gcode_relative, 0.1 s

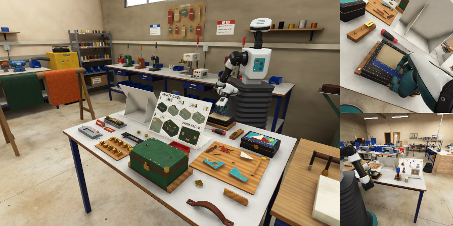R 294 -326 879, 8 7 -99, 73 -68 1, 8, tips 19 31 107, 19 62 109, 7 45 63, -10 43 56, -22 42 51. Base. Camera 1702 -735 1457, -93 -1 -37, -1 100 0

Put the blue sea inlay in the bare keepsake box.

G91 G1 X0.1 Y0.3 Z1.7 A0.0 B0.0 C0.0 S0.0
M100 (thumb) -1.2 0.1 -0.2
M100 (index) -1.0 -0.7 -0.9
